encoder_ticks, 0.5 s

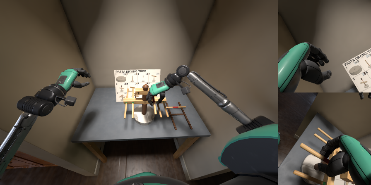R joints 26 52 -19 113 85 -82 -42, 414 -201 276, 2 -1 -100, 24 97 0, 20, tips 15 30 124, 24 64 126, 6 64 125, -10 39 64, -22 40 58. L joints 14 37 -14 122 29 -31 20, 548 134 401, 68 -39 -63, -61 19 -77, 20, tips 15 -30 125, 21 -64 125, 4 -64 125, -12 -65 122, -28 -67 109. Torso joints 366. Base. Head -15 40. Camera 94 -21 672, 72 -19 -67, -25 -97 1
2338,2642,1827,3328,3013,1113,1570,20,15,30,124,24,64,126,6,64,125,-10,39,64,-22,40,58,2209,2465,1888,3437,2379,1690,2272,20,15,-30,125,21,-64,125,4,-64,125,-12,-65,122,-28,-67,109,366,0,0,2048,1881,2508

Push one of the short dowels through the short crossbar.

2201,2718,1897,3476,3017,1177,1622,20,15,29,124,24,64,126,6,64,125,-10,40,65,-21,39,59,2210,2465,1887,3436,2379,1690,2271,20,15,-29,125,21,-65,126,4,-64,125,-12,-65,122,-27,-68,109,366,0,0,2048,1881,2508
